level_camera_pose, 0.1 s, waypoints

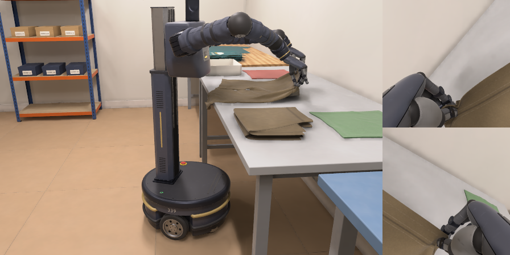R 497 340 1583, 7 100 -3, 96 -7 -28, 0, tips 16 39 125, 21 49 125, 9 51 127, -12 46 121, -27 88 110. L 587 339 1891, 7 100 -3, -96 8 28, 0, tips 21 -41 125, 23 -54 127, 5 -45 125, -13 -47 121, -28 -49 109. Base. Camera 1230, 0 33 94, 100 1 0
R624585646507600497596493472000t500500500i500500500m500500500r500500500l500500500 L647585723507600497404508528000t500500500i500500500m500500500r500500500l500500500 B500500500

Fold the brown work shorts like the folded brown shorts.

R632588643508600497596492472000t503533484i497481491m497487493r500502501l500501500 L654587720508600497404509528000t498467483i497520491m500506496
